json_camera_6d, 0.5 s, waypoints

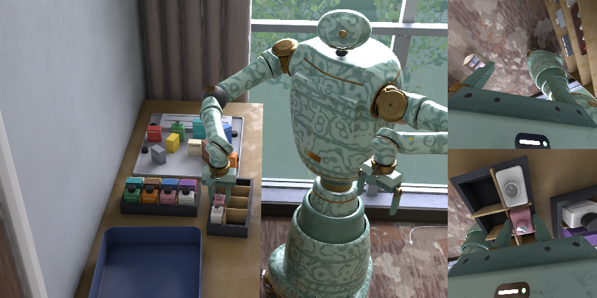R -16 170 1992, 0 82 57, -99 -7 9, 43. L 458 156 1764, 0 82 57, -65 -43 62, 110. Base. Camera 1352, 0 -82 -57
{"right": {"position": [-0.016, 0.170, 1.992], "rotation": [-0.110, 0.571, -0.814, -0.994, -0.066, 0.088], "gripper": 0.043}, "left": {"position": [0.458, 0.156, 1.764], "rotation": [-0.758, 0.374, -0.535, -0.653, -0.432, 0.623], "gripper": 0.110}, "base": [0.000, 0.000, 0.000]}

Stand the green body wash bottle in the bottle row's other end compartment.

{"right": {"position": [-0.031, 0.103, 1.996], "rotation": [-0.141, 0.567, -0.812, -0.990, -0.086, 0.112], "gripper": 0.043}, "left": {"position": [0.458, 0.156, 1.764], "rotation": [-0.758, 0.373, -0.535, -0.653, -0.432, 0.623], "gripper": 0.110}, "base": [0.000, 0.000, 0.000]}
